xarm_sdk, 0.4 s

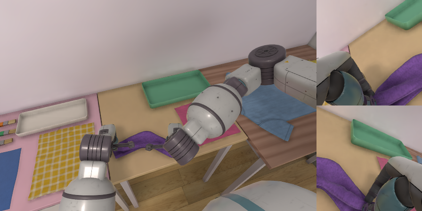R 475 128 49, 1 1 -100, 89 -46 0, 0, tips 22 47 152, 25 68 154, 9 55 79. L 553 370 51, 0 -1 -100, -100 4 -1, 0, tips 22 -48 154, 25 -67 156, 8 -56 79. Base. Camera 156 299 751, 60 -20 -77, -33 -95 -1
right.set_servo_cartesian([474.6, 127.9, 48.9, 179.9, -0.6, 62.4])
right.set_gripper_position(0)
right.move_thumb(22.3, 46.7, 151.7)
right.move_index(24.7, 68.3, 153.6)
right.move_middle(8.8, 55.5, 78.9)
left.set_servo_cartesian([552.5, 370.4, 51.1, -179.7, -0.5, -92.2])
left.set_gripper_position(0)
left.move_thumb(22.1, -48.5, 154.1)
left.move_index(25.5, -67.1, 155.8)
left.move_middle(8.5, -55.8, 79.0)
base.move(0.0, 0.0, 0.0)

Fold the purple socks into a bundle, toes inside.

right.set_servo_cartesian([470.7, 128.4, 27.8, 180.3, -0.4, 62.4])
right.set_gripper_position(3)
right.move_thumb(22.4, 52.0, 150.1)
right.move_index(25.7, 62.5, 151.4)
right.move_middle(8.8, 55.6, 78.9)
left.set_servo_cartesian([547.6, 371.0, 28.8, -180.3, 0.0, -92.2])
left.set_gripper_position(1)
left.move_thumb(22.5, -62.9, 149.3)
left.move_index(27.3, -52.7, 151.3)
left.move_middle(8.5, -55.9, 79.0)
base.move(0.1, 0.0, 0.0)
